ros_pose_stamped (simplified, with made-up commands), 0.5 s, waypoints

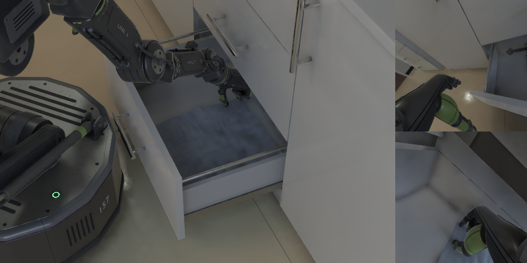R 488 -391 119, 1 0 -100, 80 -61 1, 20, tips 15 22 125, 15 71 126, 6 43 74, -10 40 66, -22 39 60. L 358 -34 394, 0 0 -100, -100 0 0, 96, tips 15 12 123, 21 -106 124, 4 -106 125, -13 -107 122, -28 -104 102. Camera -762 -859 1420, 62 29 -73, 41 -91 -2
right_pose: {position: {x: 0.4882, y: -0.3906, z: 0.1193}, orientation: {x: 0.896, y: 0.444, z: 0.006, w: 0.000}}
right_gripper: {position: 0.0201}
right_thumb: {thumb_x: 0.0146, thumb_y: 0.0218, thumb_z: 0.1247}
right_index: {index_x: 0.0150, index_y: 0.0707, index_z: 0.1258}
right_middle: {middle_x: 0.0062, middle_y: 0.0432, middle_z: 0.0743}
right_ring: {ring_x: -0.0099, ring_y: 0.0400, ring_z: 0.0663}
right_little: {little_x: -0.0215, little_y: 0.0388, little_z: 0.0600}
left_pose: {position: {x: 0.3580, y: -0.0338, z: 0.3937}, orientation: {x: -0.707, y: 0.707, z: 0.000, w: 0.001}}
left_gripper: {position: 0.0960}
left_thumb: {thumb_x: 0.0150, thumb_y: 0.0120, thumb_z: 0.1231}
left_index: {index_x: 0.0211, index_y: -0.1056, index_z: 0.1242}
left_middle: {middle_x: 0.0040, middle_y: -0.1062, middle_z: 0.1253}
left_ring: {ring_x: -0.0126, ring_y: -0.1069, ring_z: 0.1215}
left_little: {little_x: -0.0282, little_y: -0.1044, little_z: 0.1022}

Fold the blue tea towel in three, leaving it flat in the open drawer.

right_pose: {position: {x: 0.4807, y: -0.3864, z: 0.1166}, orientation: {x: 0.896, y: 0.443, z: -0.001, w: -0.009}}
right_gripper: {position: 0.0050}
right_thumb: {thumb_x: 0.0147, thumb_y: 0.0321, thumb_z: 0.1247}
right_index: {index_x: 0.0155, index_y: 0.0580, index_z: 0.1260}
right_middle: {middle_x: 0.0061, middle_y: 0.0432, middle_z: 0.0740}
right_ring: {ring_x: -0.0099, ring_y: 0.0400, ring_z: 0.0658}
right_little: {little_x: -0.0214, little_y: 0.0388, little_z: 0.0595}
left_pose: {position: {x: 0.3582, y: -0.0339, z: 0.3935}, orientation: {x: -0.707, y: 0.707, z: 0.000, w: 0.001}}
